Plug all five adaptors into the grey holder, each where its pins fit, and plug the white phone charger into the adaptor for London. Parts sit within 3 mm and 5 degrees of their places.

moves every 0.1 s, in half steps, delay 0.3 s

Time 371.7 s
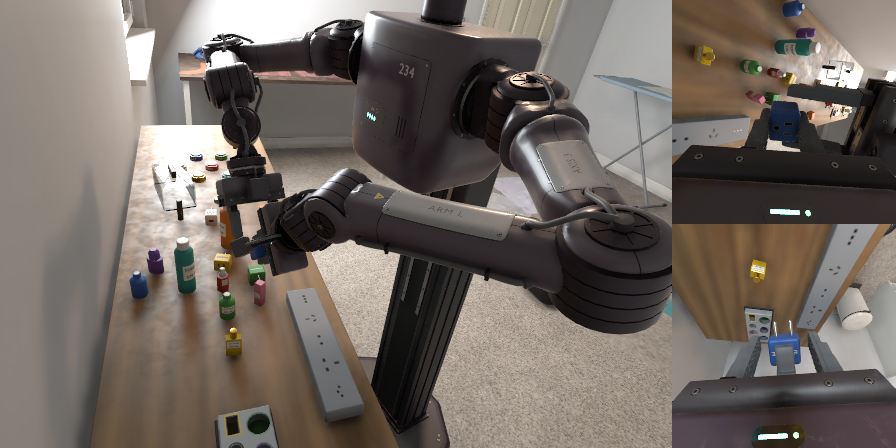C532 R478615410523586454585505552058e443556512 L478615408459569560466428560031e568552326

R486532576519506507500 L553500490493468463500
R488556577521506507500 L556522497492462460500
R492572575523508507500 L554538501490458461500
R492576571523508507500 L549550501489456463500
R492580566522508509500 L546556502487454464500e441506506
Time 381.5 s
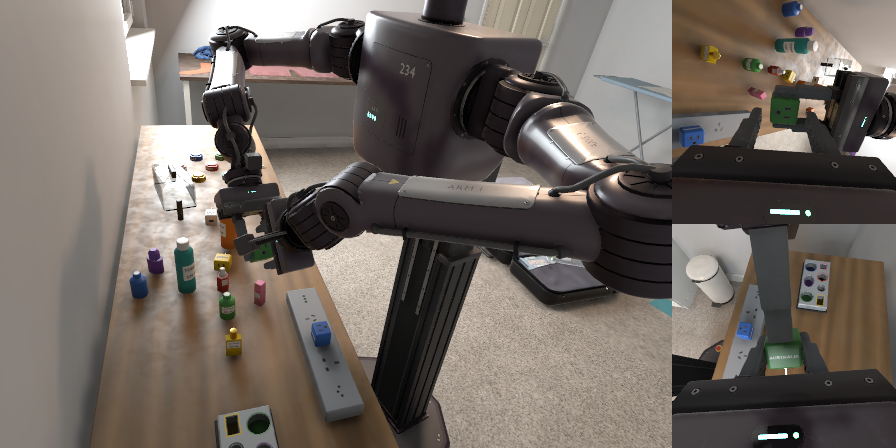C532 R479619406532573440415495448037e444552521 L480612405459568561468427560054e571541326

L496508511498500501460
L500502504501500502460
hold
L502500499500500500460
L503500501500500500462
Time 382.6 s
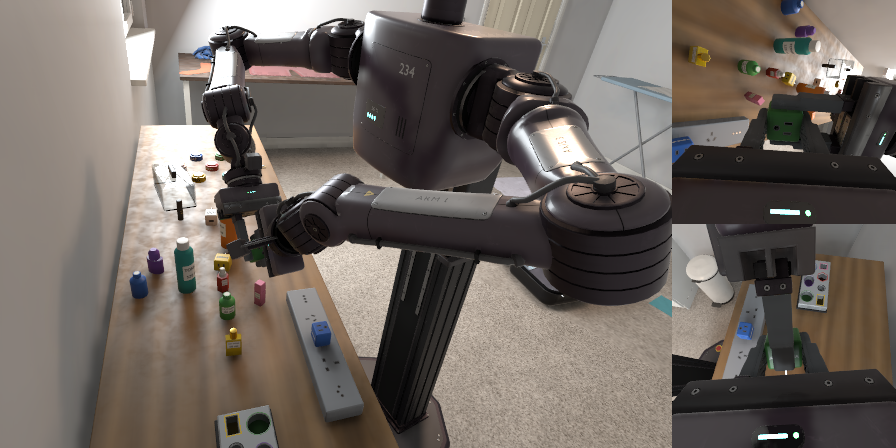C532 R479619406532573440415495448037e444552521 L477618410459568561469426560037e563545326

R501500502
hold
R502498504 L502496499
R500492509 L506490495
R494484516 L511484490499498498500
R486476531503502501500 L522482485498494492500
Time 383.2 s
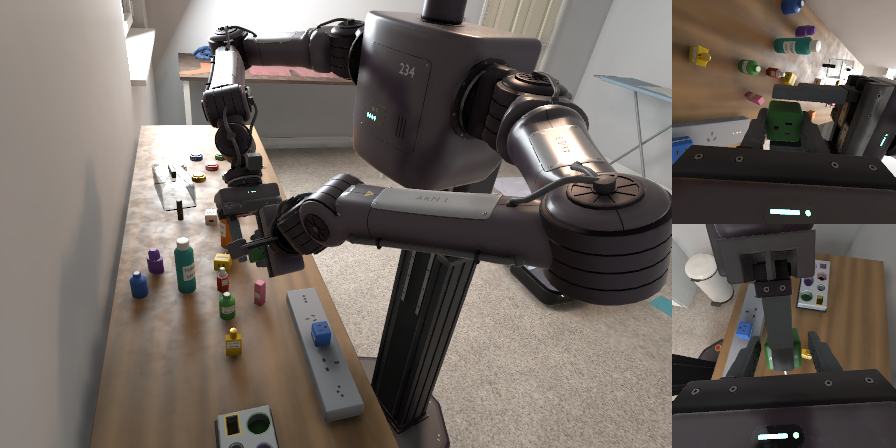C532 R479619406532573440415495448058e444552520 L477618410459568561468427560037e563544326

R476474547507504501500 L532482483498488486500
R467484560515508499500 L537490489496480478500e514480498
R461500572522512500500e516476537 L541506498496474469500e494482501
R456520579526514503500e515480531 L542522509493466463500e472490502
R455540582530516503500e514490524 L540536518492462460500e448492507
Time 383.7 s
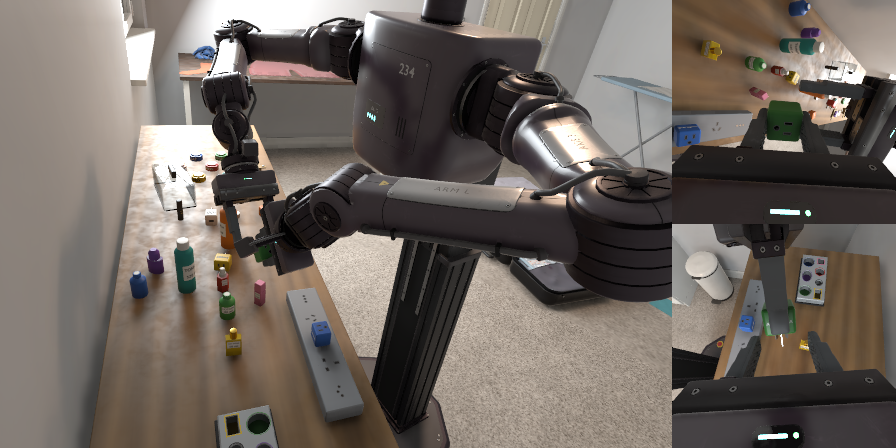C532 R476614413531575441414496449058e446549527 L481614407460571558461430559037e568542326

R455554582530520503500e509500514 L538542524492458460500
R455558577531520505500e503498507 L535544523488456461500
R459564575529520506500 L535544523487454464500
R461566570530520508500 L535544521486452467500
R464568568530520508500 L532546520483452470500
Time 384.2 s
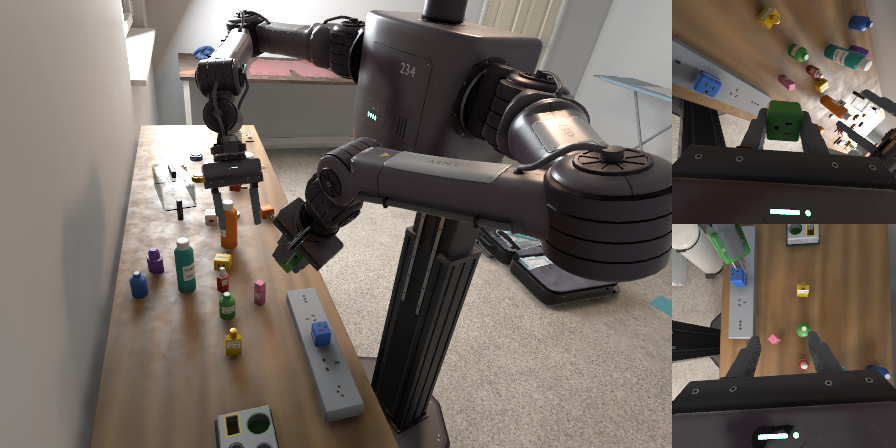C532 R463622434522588458407505463058e451545536 L492621409471586542422453543037e559539327

R467572565529522510500 L530548517482452473500
R468576558528522511500 L528550516482450473500
R474576548525520510500 L524550513482450476500
R482566537520516510500 L520542508482458482500
R488552526518512509500 L516532506485466487500e455516544
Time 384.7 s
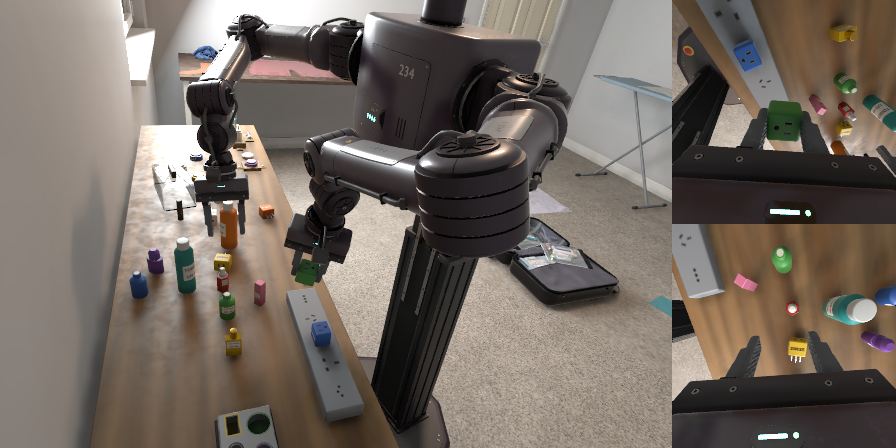C532 R452641454510598482401507484058e451547536 L500634415486597518401485506037e534543337

R495534513512508506500 L512522501489478492500e469504533
R500518504504506505500 L506514499494488496500e481496520
L504504500499494498500e493494508
hold
L504498498500500500500
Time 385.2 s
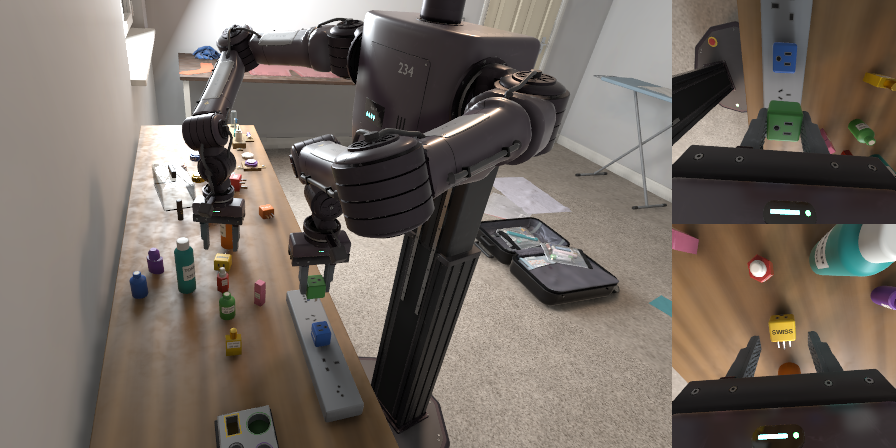C532 R447658463501600499400501499058e448553529 L505645417499600501404499472037e519549350

hold
hold
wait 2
L504500498
hold
hold
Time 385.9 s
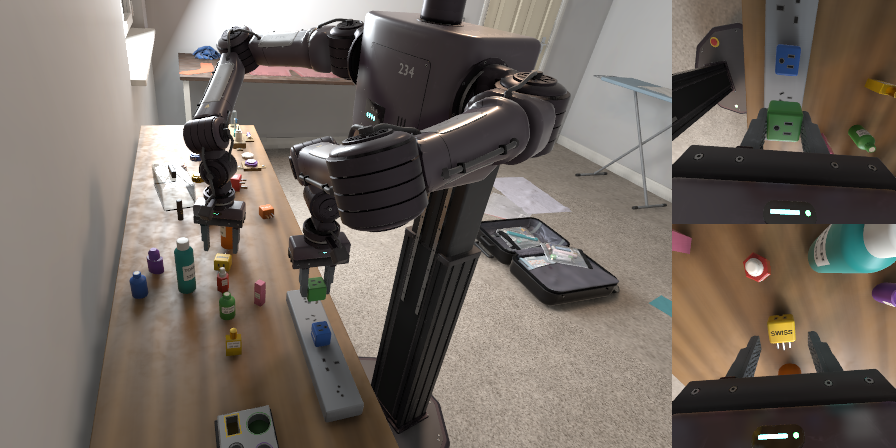C532 R447659464500600500400500500058e448553528 L505646417500600500405500469037e518548351

hold
R504502498 L502506499
R505508497502498499500 L503514501
R505516497 L503524501
R505522497 L501532502
R504528498 L503534501
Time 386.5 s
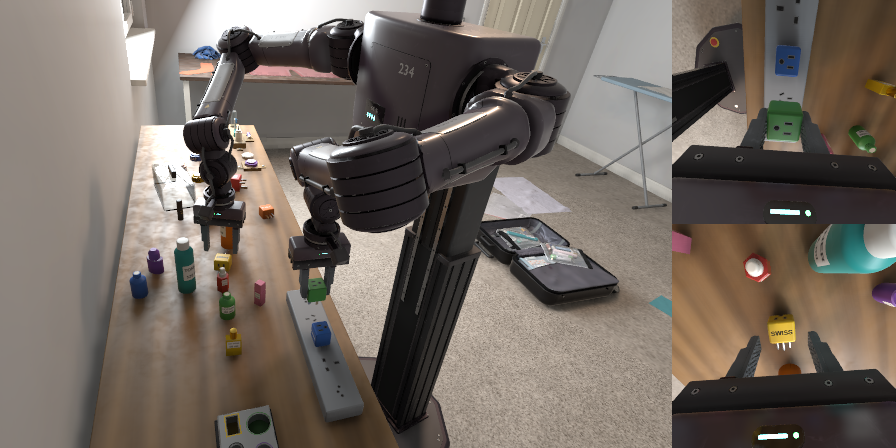C532 R447659463500600500400500500058e448553528 L505647417500600500405500469037e518549351

R504532498 L503532501501498502500
R504528498 L502526499
R503522501500500500460 L504520498
R503514501500498500460 L503510501
R502508499500498500460 L502504499
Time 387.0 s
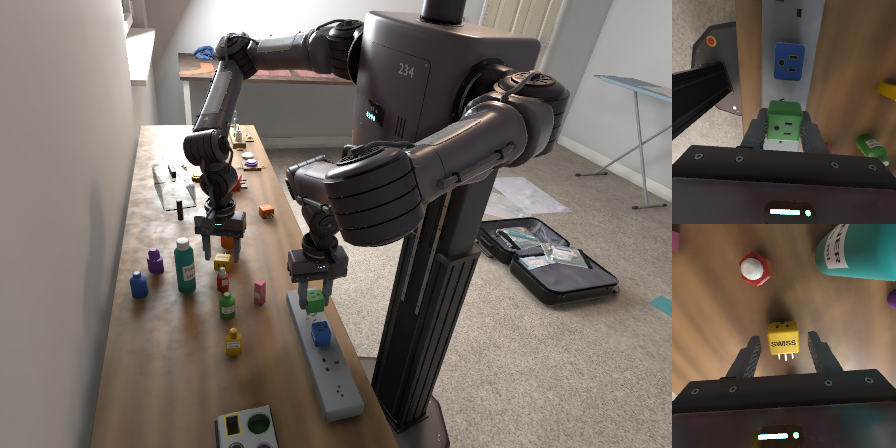C532 R447666463500600501400500499058e447557525 L505655418500600500405500469037e518554352

R502504499 L502502499
R503500501500500500460
R503498501501500502463
hold
R504498498500500500500
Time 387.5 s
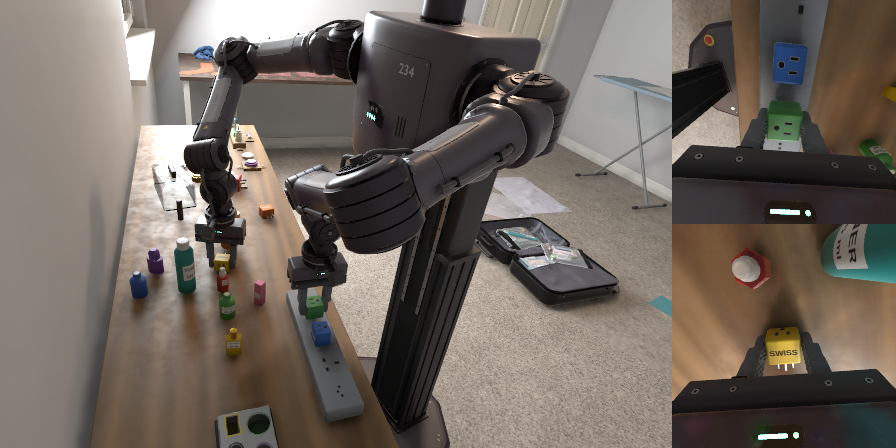C532 R447670463500600501400500498038e447558524 L505659417500600500405500469037e518556352

hold
hold
R502488499 L503508501
R502474499 L503516501
R502456499 L502522499
R502440499 L502526499
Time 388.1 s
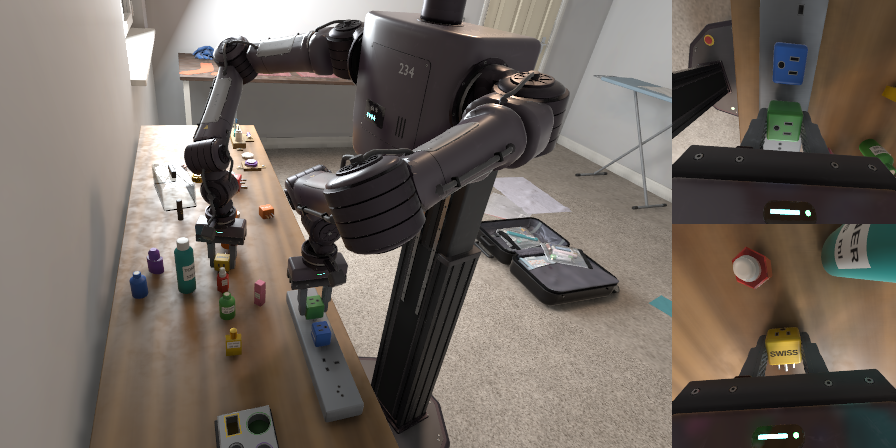C532 R447670463500600501400500498037e447558524 L505659417500600500405500469037e518557353

R504428494497498499500 L502530499
R509422487494494496500 L502536499
R516426472488490494500 L502532499
R521438461485488492500e502476513 L502530499
R527446449480486490500 L502520499
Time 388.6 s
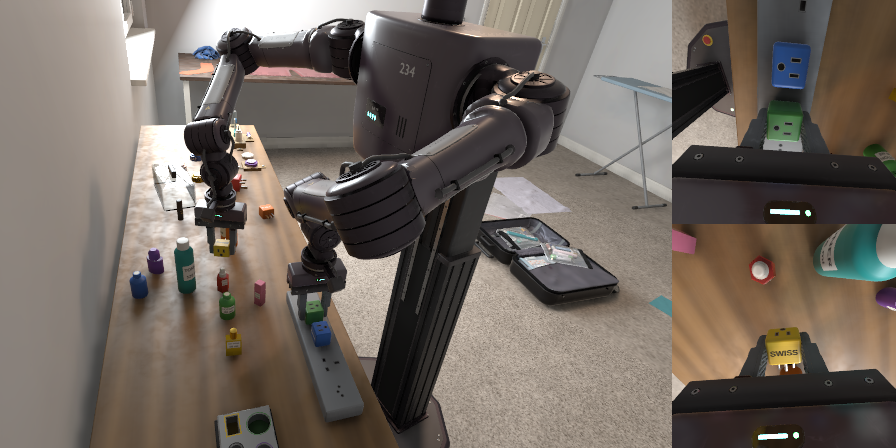C532 R448657462500600499400500498037e448553528 L505662417500600500405500469038e518558353

R531450441478482491500 L502510499500500500513e495498504
R536454436476482492500 L502504499e497498504
R538456435476482492500 L502500499e499500503
R538458435477482493500
R541460433475482494500 L503498501
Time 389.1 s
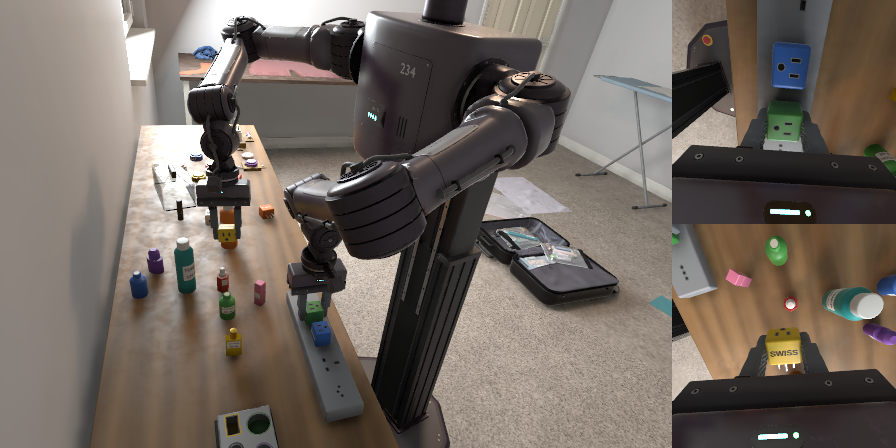C532 R454640451508598484401506485037e449548532 L505662417500600500405500469037e518558353

R541462433473484495500
R541464433473484495500 L504496500
R540464432473484495500 L504492500
R540466432474484497500 L502484499
R538470433474486497500 L502468499500502500500
